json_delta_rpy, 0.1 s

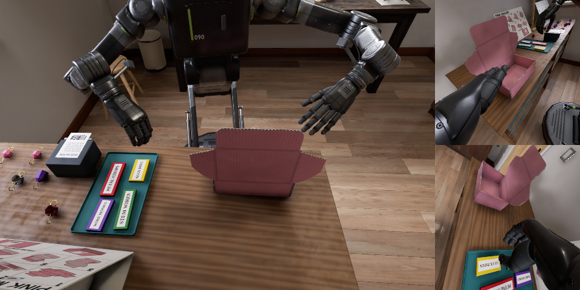R 436 -246 931, 7 -5 -100, 62 79 0, 27, tips 15 26 124, 21 68 125, 4 68 125, -13 68 122, -28 71 109. L 405 289 940, -28 -37 -89, -74 67 -4, 30, tips 56 -104 75, 27 -143 97, 5 -153 102, -17 -145 97, -40 -123 85. Base. Camera 979 -33 1454, -67 2 -74, 8 100 -4

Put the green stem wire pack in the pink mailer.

{"left": {"position": {"x": 0.3, "y": 0.0, "z": -0.2}}, "base": {"forward": 0.5, "left": -5.5, "turn_left": 0.3}}
